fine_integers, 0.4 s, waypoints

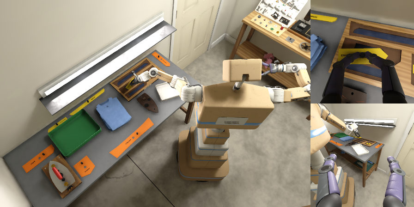R 368 -283 332, 9 98 -17, 99 -10 -4, 126, tips 0 -74 146, 0 74 147. L 385 713 104, 31 57 -76, 88 -48 0, 8, tips 0 13 146, 0 -11 146. Base. Camera -779 470 1684, 51 2 -86, 3 -100 0
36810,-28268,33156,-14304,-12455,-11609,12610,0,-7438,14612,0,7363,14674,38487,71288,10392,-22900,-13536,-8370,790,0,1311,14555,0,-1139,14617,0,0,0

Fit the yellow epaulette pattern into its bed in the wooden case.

36814,-28225,33164,-14306,-12463,-11609,12610,0,-7436,14613,0,7361,14675,42408,72461,7050,-24847,-10953,-9191,0,0,-896,13450,0,2075,12714,-4,-3,-2
